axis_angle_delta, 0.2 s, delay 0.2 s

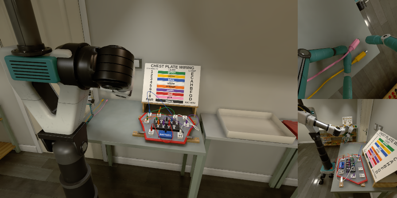R 400 185 884, -47 0 -88, -44 87 24, 26, tips 0 -6 200, 38 22 200, -6 4 200. Base. Camera -415 -365 1549, 88 12 -46, 14 -99 2

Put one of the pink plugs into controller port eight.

position: -0.1 0.0 0.2; rotation: 0.07 1.00 0.01 1.8; gripper: 2.5; thumb: 0.0 0.0 0.0; index: 0.0 0.0 0.0; middle: 0.1 0.0 0.0
